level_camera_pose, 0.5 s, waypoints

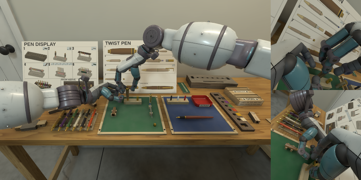R -35 325 538, 1 100 1, -99 1 14, 22, tips 22 37 154, 34 79 155, 9 79 155. L -59 375 540, 91 41 7, 12 -10 -99, 13, tips 24 -34 134, 26 -81 136, 8 -54 93. Base. Head 0 32. Camera 420, 0 54 84, 100 0 0
R491581384501600501401501514022t500500500i500500500m500500500 L485594385591541507512490401013t500500500i500500500m500500500 B500500500 E500500

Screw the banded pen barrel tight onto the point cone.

R491581385501600500431501428022i499500500 L485594385591540507512490401013i500501500m500500499
